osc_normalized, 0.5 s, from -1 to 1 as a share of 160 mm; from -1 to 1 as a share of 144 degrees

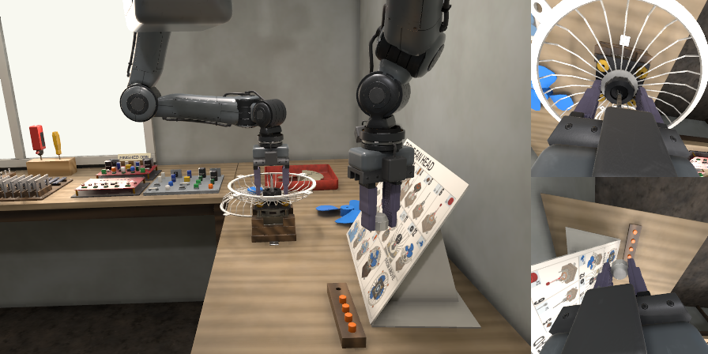R 250 -360 207, -1 0 -100, -100 2 1, 30. L 245 129 128, 0 0 -100, -94 35 0, 64. Base. Camera -157 -940 473, 33 91 -26, 94 -35 -4

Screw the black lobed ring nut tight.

[0.000, 0.000, 0.000, 0.000, 0.000, 0.000, 0.99, 0.006, -0.001, -0.002, -0.001, 0.002, 0.443, -0.36, 0.000, 0.000, 0.000]
